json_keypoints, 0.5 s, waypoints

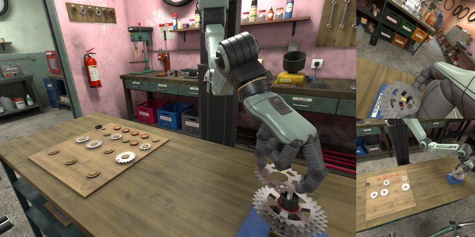R 765 291 191, 1 -1 -100, 60 80 -1, 70, tips 20 13 149, 30 101 150, 8 104 150, -14 52 67. Base. Camera 1150 226 450, -86 -36 -37, -36 93 -5
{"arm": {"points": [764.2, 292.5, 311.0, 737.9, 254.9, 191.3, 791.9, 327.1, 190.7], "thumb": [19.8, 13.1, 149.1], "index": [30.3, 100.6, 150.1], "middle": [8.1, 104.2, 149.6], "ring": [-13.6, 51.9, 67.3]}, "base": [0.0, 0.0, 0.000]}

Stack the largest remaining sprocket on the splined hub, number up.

{"arm": {"points": [770.5, 315.8, 299.1, 751.8, 283.4, 179.0, 793.0, 346.9, 179.3], "thumb": [20.3, 19.3, 148.9], "index": [30.3, 100.1, 150.2], "middle": [8.0, 98.7, 148.9], "ring": [-13.6, 51.1, 67.8]}, "base": [0.0, 0.0, -0.001]}
